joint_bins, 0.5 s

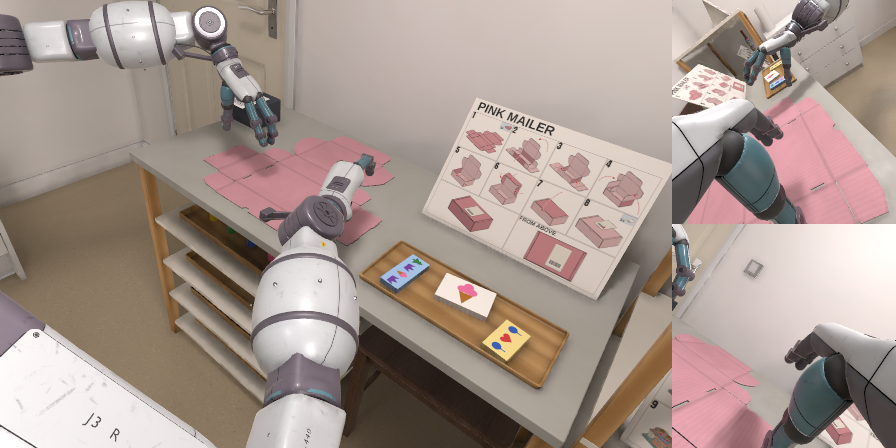R joints 51 49 -37 112 -5 -31 58, 798 -208 106, 65 18 -74, 71 19 68, 119, tips 21 -14 152, 30 130 154, 6 130 155. L joints 94 39 -63 76 104 -72 -60, 814 144 124, 0 -9 -100, -3 100 -9, 119, tips 21 14 152, 30 -130 154, 6 -130 154. Torso joints 418. Base. Camera 135 -665 641, 64 47 -60, 64 -76 9

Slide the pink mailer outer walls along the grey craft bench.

130 114 132 126 127 123 117 255 128 128 128 128 128 128 128 128 128 128 128 128 128 128 128 128 255 128 128 128 128 128 128 128 128 128 127 128 128 128
